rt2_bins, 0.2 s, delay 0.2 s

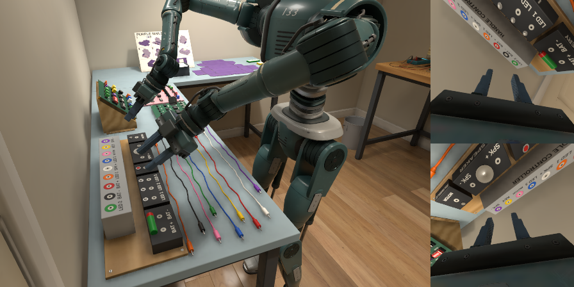R 569 -141 994, 66 -3 -75, 32 92 24, 39. L 560 166 1004, 79 -11 -60, -21 87 -44, 42. Base. Camera 609 776 1365, -31 -82 -48, -94 35 0

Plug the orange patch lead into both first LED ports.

0 116 112 110 119 136 77 164 117 151 108 132 140 178 159 128 128 128
